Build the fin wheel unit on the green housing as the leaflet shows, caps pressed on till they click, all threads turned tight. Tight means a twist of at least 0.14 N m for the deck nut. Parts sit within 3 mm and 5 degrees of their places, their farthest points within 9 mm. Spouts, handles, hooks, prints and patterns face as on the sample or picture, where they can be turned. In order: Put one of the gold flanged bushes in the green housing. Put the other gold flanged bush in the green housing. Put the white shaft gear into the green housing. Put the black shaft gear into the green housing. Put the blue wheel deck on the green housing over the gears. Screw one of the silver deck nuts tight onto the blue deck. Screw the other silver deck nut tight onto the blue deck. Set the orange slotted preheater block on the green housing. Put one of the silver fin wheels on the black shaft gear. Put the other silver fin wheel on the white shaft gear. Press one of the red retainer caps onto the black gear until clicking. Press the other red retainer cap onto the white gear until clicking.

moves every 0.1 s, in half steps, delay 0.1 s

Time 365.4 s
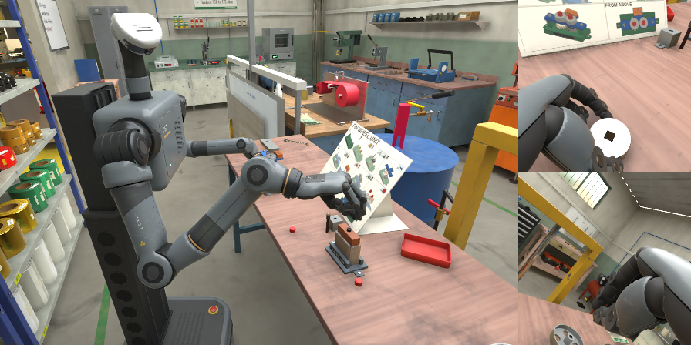C527 R548594380563576485575436483000t516541623i524552625m506550624r487541561e435635386 L504666532494579439400493501027t514484623i526425625m506456570r487460562e393627564

L498492500t506478496i498525493m500500497
L498476500t505483497i498521495m500500497r500499497
L499452510500494498500t505486498i498518496m500500497
L500428526500488500500t505487499i499516497r500499498
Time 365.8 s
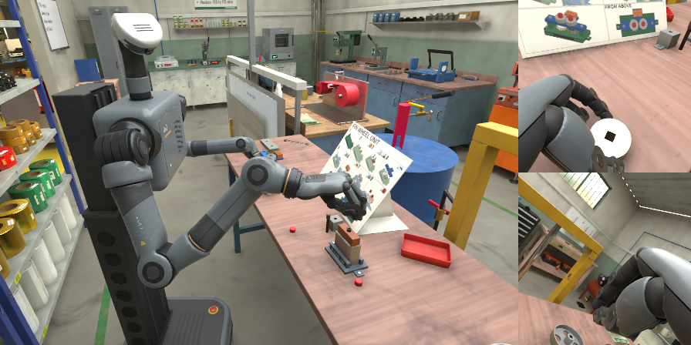C527 R548595381563576485575436483000t516541623i524552625m506550624r487541561e435635386 L504664532494579439400493501029t515485623i526425625m506456566r487459559e392626564

L499420548500478500500t504482498i498519496m500499498r500499499
L497426570500470500500t504475495i498524493r500499499
L494438586500464500500t504471494i498527492
L496452592500462500500
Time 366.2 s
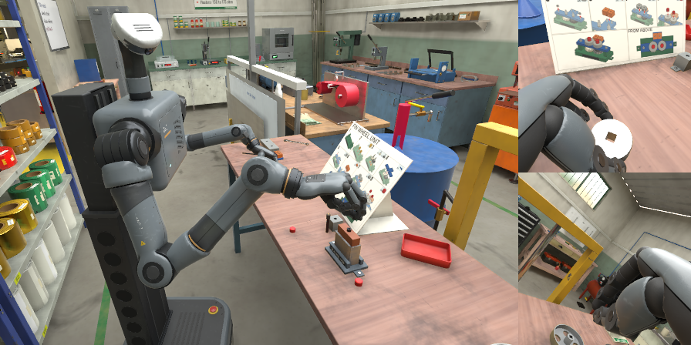C527 R548594380563576485575436483000t516541623i524552625m506550624r487541561e435635386 L504648542504579439401493485030t516487624i526426625m506455564r487458557e388623566

L496464596500462500500i498526492
L497472598500464500500t506474495
L497480600500462500500t506475495i498525493
L495486600500462500500t506476496i498524494
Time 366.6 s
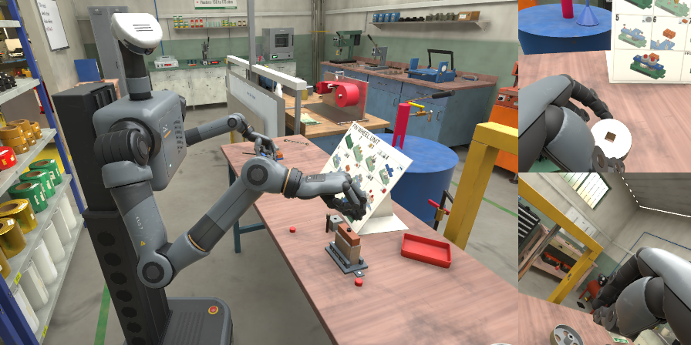C527 R548594381563576485575436483000t516541623i524552625m506550624r487541561e435635386 L503640563521579442409493458029t515486623i526426625m506455563r486458557e384622565

L496490596500462500500t505477496i498523494
L497494596500462500500
L498500590500462500500t504478496i498522494
L496508584500462500500t504479497i498521495
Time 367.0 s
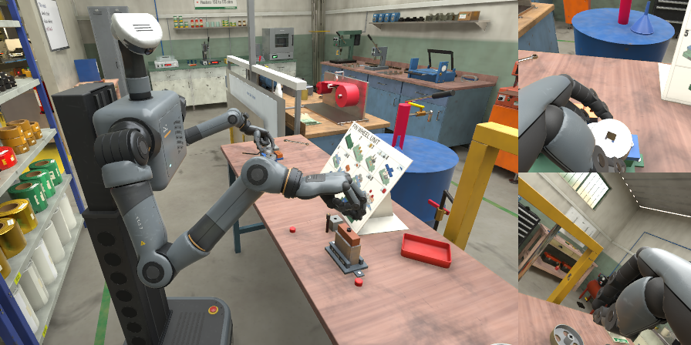C527 R548594381563576485575436483000t516541623i524552625m506550624r487541561e435635386 L503638585536578449425492434030t516486624i526426625m506455563r486458557e384623564

L498512566502468500500t504480497
Rt500502499 L497514542502474500500
L499512522502484500500
hold
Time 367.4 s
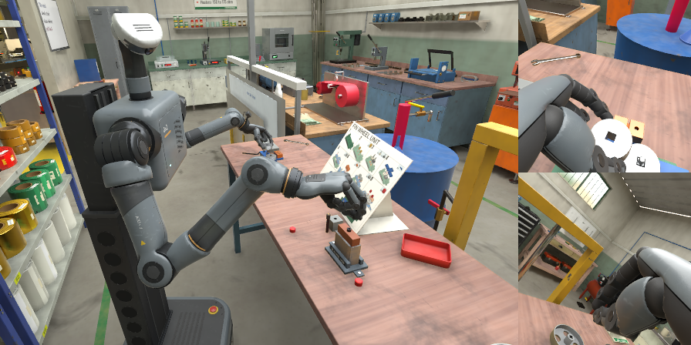C527 R548594381563576485575436483000t516541623i524552625m506550624r487541561e435635386 L502640600547578460443492418030t516487624i526426625m506455563r486458557e386626561

L500500500500498500500
hold
Rt501503499
L500502498
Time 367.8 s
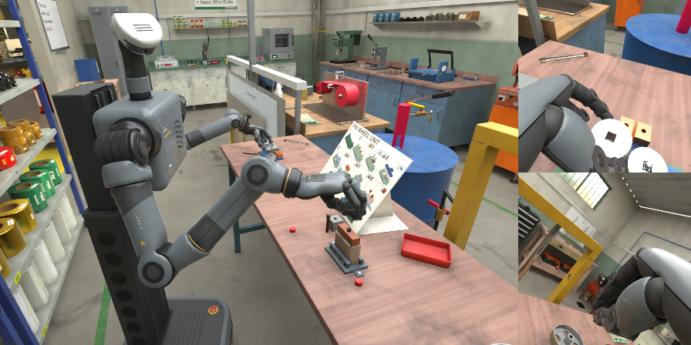C527 R548594381563576485575436483000t516541623i524552625m506550624r487541561e435635386 L502641601548578461446492416030t516487624i526426625m506455563r486458557e387626560

L500510498500498500500
L500514500500496500500
L498514502500496500500
L498512500
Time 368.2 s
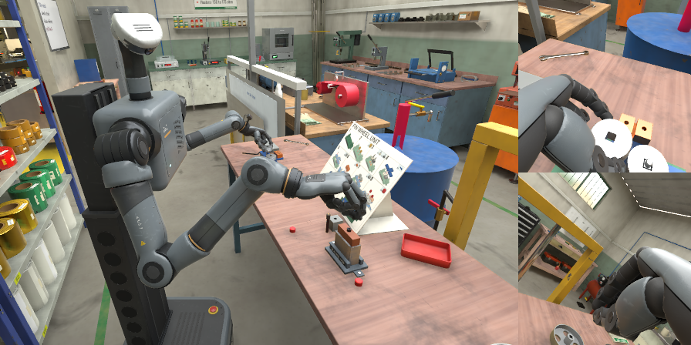C527 R548594381563576485575436483000t517541623i524552625m506550624r487541561e435635386 L503643601549578462447492416030t516487624i526426625m506455563r486458557e387627559

L498510500498498500500
L500510500
L500512500
L500508500
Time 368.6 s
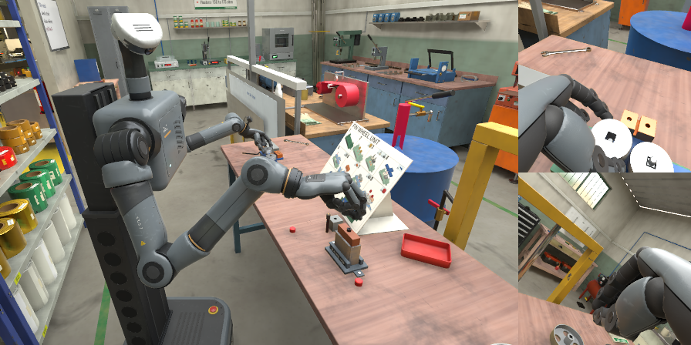C527 R548594381563576485575436483000t517541623i524552625m506550624r487541561e435635386 L502646601550578462448491415030t516487624i526426625m506455563r486458557e387628558

hold
hold
L500506500
L500512500
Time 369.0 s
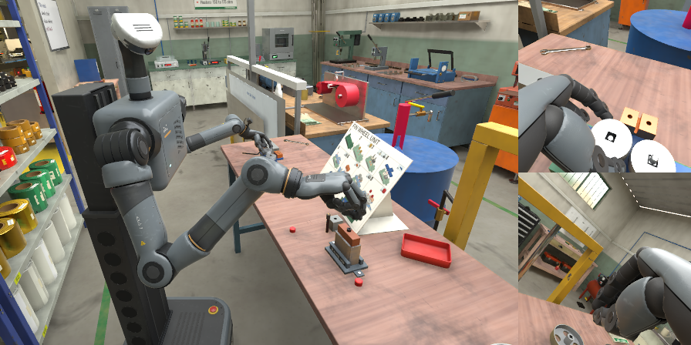C527 R548594381563576485575436483000t517541623i524552625m506550624r487541561e435635386 L503647601550578462448492415030t516487624i526426625m506455563r486458557e387628558

L498514500
L498512498
hold
hold
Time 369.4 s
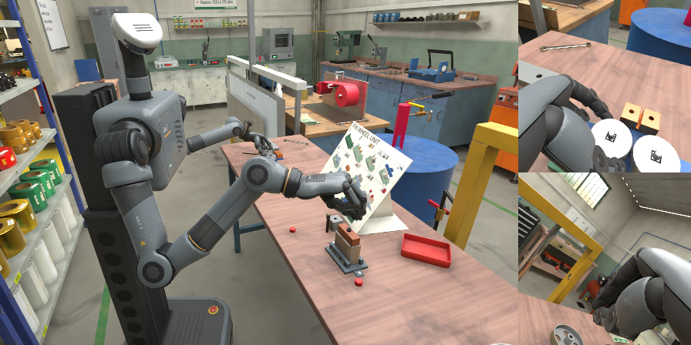C527 R548594381563576485575436483000t517541623i524552625m506550624r487541561e435635386 L503650601550578462448492415030t516487624i526426625m506455563r486458557e387629557

L500502500
hold
Ri500498499 Lt504485498i499516496
Lt501495500i499505499
Ri500498500 Lt500501500i500499500
Li500499500
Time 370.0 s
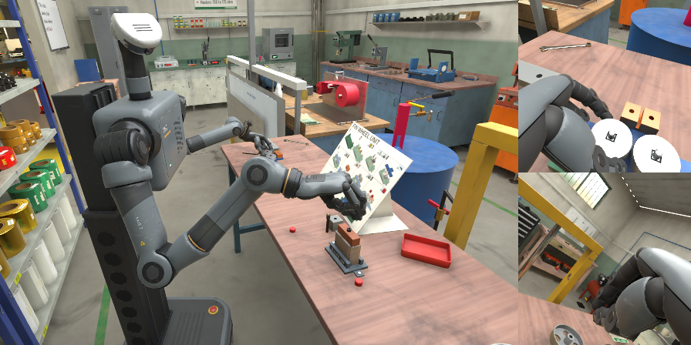C527 R548594380563576485575436483000t517541623i524552625m506550624r487541561e435635386 L502650601550578462448492415031t517487624i526425625m506455563r486458557e387629557

Lt500501500i500498500
Lt500502500i500498500
Lt500505500i501493500m500500502r500501502
Lt500503500i501495500m500501505r500501505
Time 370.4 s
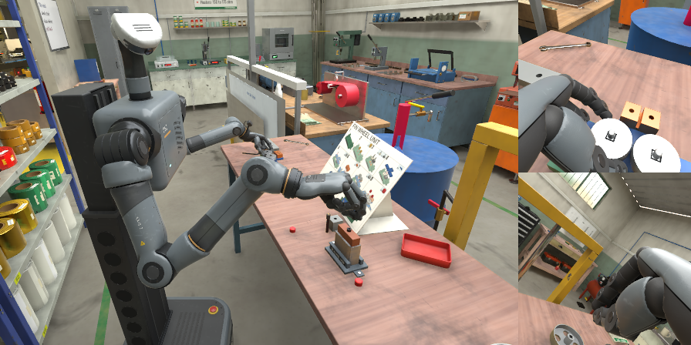C527 R548594380563576485575436483000t517541623i524552625m506550624r487541561e435635386 L502650601550578462448492415034t517489624i526423625m506455563r486458557e387629557

Lt500500499m500500506r500501505
L500500500t500498500m500500506r500501506
L500498500t500498500m500500506r500501505
L500490500r500501504
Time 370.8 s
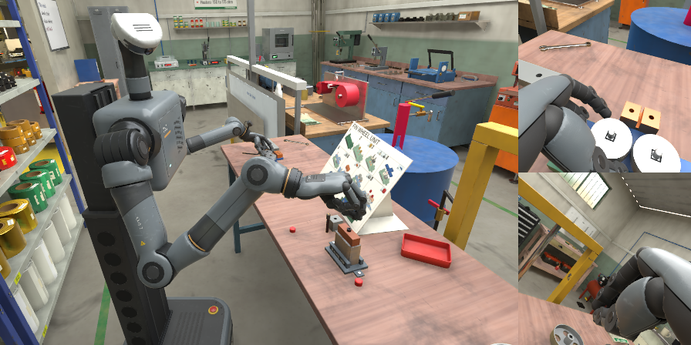C527 R548594380563576485575436483000t517541623i524552625m506550624r487541561e435635386 L502651601550578462448491415038t517491623i527418625m506455570r487459562e387629557

L500476500m500501503
L500464500r500500501
L500458500
Rt501503500i500497499 L500462500
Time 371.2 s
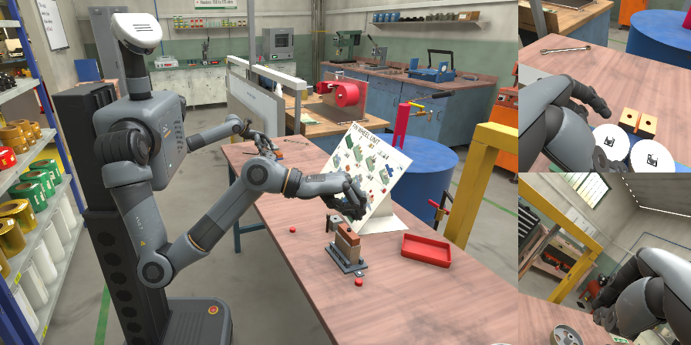C527 R548594381563576485575436483000t517541623i524552625m506550624r487541561e435635386 L502646601550578462448491415037t517490623i527418625m506456574r487460566e387628558

L500474500
L500486500
hold
hold
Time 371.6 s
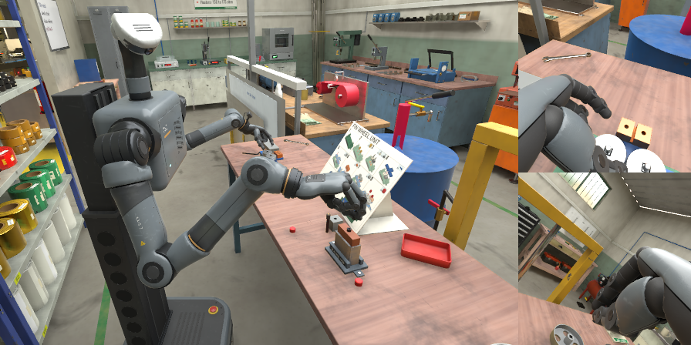C527 R548594381563576485575436483000t517541623i524552625m506550624r487541561e435635386 L502640601550578462448491415036t517490623i527418625m506456575r487460566e387627560

Rt500503499i500498499
Rr500500501
hold
R502500504502500504500t500501499i500499499m500499500
R507500511503496512500t500493500i501507501m500508501r500499502
R515504519505490520500t500482500i501515500m500518501r500499504
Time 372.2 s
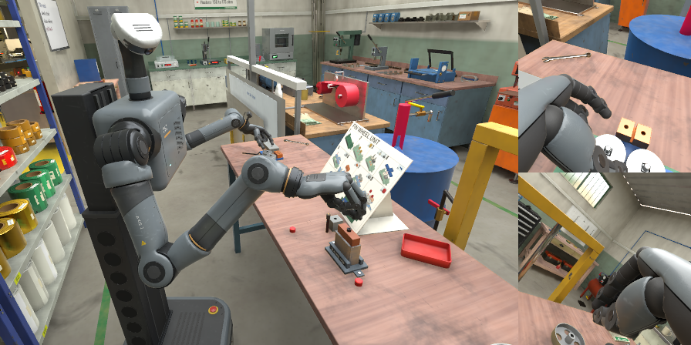C527 R548595381561578486576437483000t516541623i524553625m506551624r487541562e435635386 L502640601550578462448492415036t517490623i527418625m506456575r487460566e387627560

R520512525504488526500t500478501i502520500m500520500r500499505
R522520530504488530500i502516499m500517499
R524528534504488532500
R524540536504486534500m500505500
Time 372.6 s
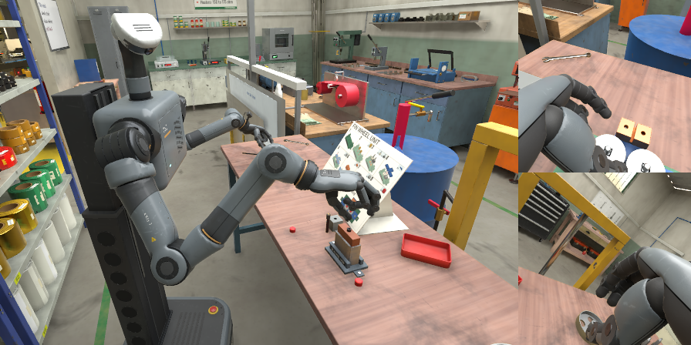C527 R552598387545589493588455488036t516520624i526573625m506572624r487540567e444630384 L502640601550578462448492415036t517490623i527418625m506456575r487460566e387627560

R524554534504486532500
R524566534504488530500
R522580532502488528500
R520592527500488526500
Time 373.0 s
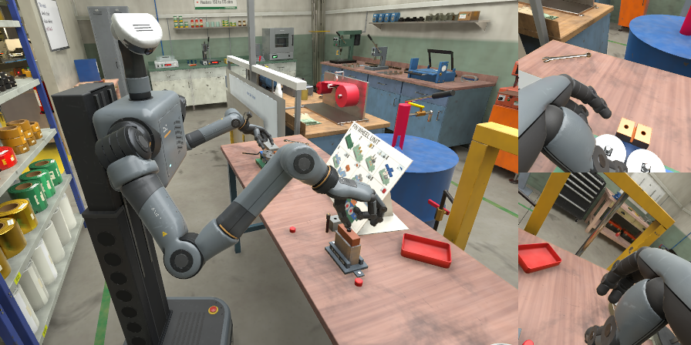C527 R556611395522597499597478497041t516518624i526575625m506575624r487540567e453626385 L502640601550578462448492415036t517490623i527418625m506456575r487460566e387627560

R517598521501492522500
R511598517501494518500
R507602513501494514500
R505600508499496510500
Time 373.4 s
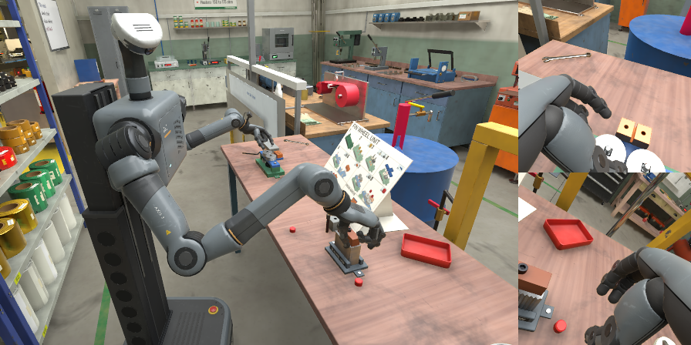C527 R559633399506600500600494503041t516518624i526575625m506575624r487540567e453627387 L502640601550578462448491415036t517490623i527418625m506456575r487460566e387627560

R504594506499496508500
R502582504500496506500
R502560502
R500536500
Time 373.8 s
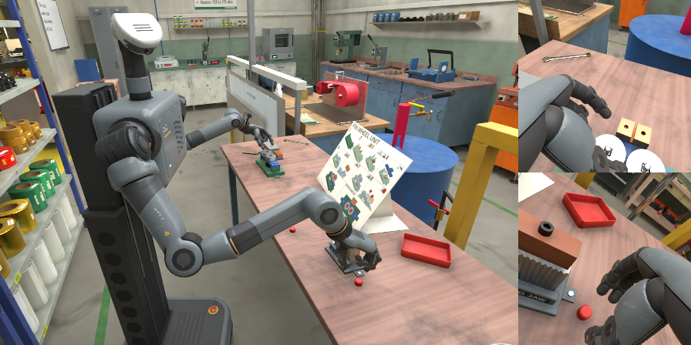C527 R560652401500600500600500506041t516518624i526575625m506575624r487540567e451629389 L503640601550578462448491415036t517490623i527418625m506456575r487460566e387627560

R500514500500500500500
hold
hold
hold
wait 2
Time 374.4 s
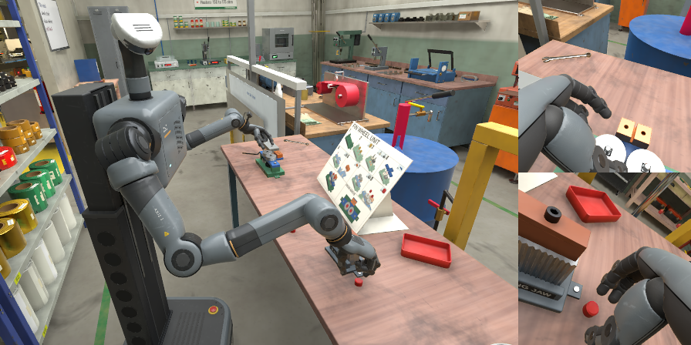C527 R560655401500600500600500506041t516518624i526575625m506575624r487540567e450630389 L502640601550578462448491415036t517490623i527418625m506456575r487460566e387627560

R500498498
hold
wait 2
R512510501
R524522504
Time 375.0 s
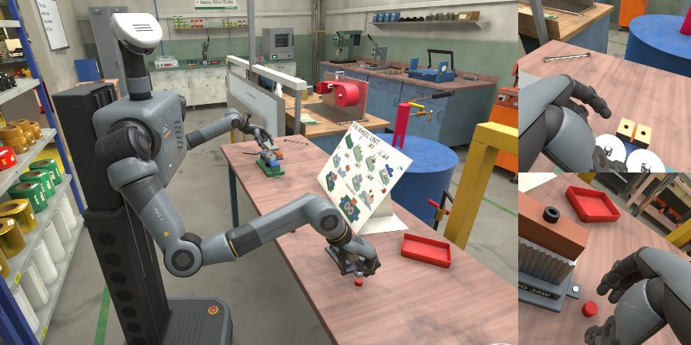C527 R560655400500600500600500506041t516518624i526575625m506575624r487540567e450630389 L502640601550578462448491415036t517490623i527418625m506456575r487460566e387627560

R522532503
R512538501
R504532500
R500522500500500498500
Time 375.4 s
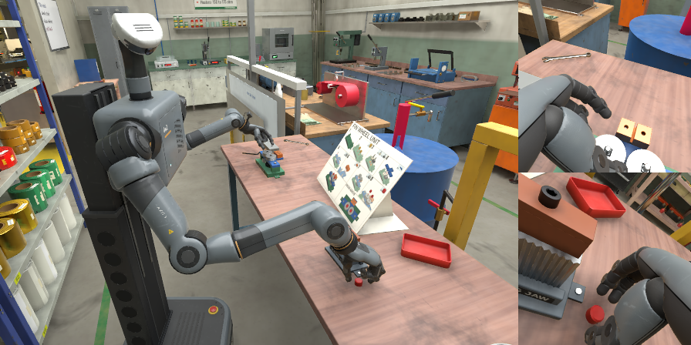C527 R564662401500600500600500506041t516518624i526575625m506575624r487540567e452629391 L503640601550578462448491415036t517490623i527418625m506456575r487460566e387627560

hold
R500504500
hold
hold
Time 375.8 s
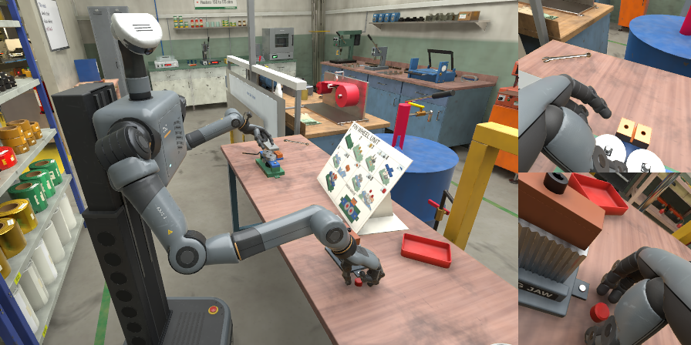C527 R564665401501600500600499506041t516518624i526575625m506575624r487540567e452630391 L502640601550578462448491415036t517490623i527418625m506456575r487460566e387627560

Rt500505500i500498500m500497500
Rt500511500i499492500m500492500
Rt500514500i499489500m500488500
Rt500512500i499488500m500488500
Rt501505500i500495500m500495500
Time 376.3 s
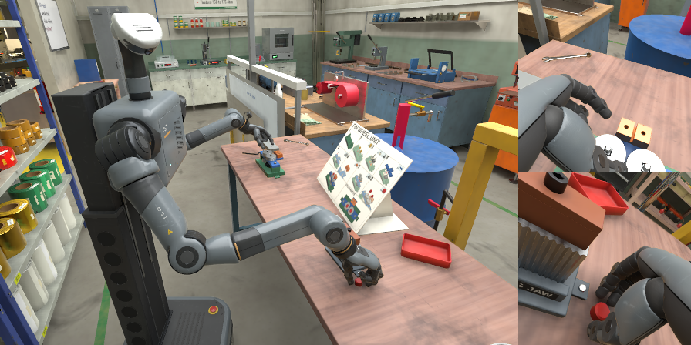C527 R564665401501600500600499506024t516527624i525568625m506568625r487540567e452630391 L502640601550578462448491415036t517490623i527418625m506456575r487460566e387627560

Rt501500500i500499500m500495500
Rt502514495i500494498m500494497r500500498
Rt503527489i499487496m500489495r500500497
Rt503531486i499485494m500488493r500500497
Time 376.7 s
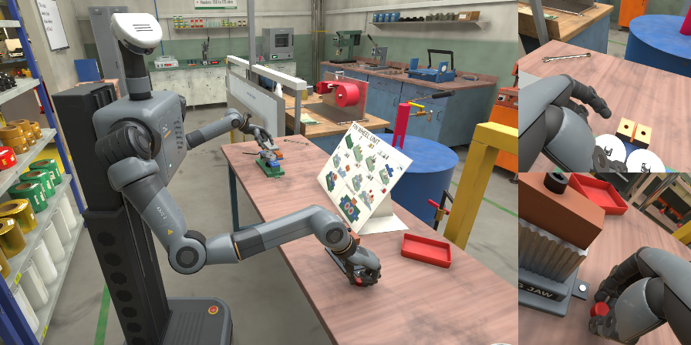C527 R564664401501600500600499506014t517532624i525563625m506561625r487540567e452630391 L502640601550578462448491415036t517490623i527418625m506456575r487460566e387627560

Rt503528488m500487494r500500497
Rt503528488i499483494m500486493r500500497
Rm500485493r500500497
Rr500500497
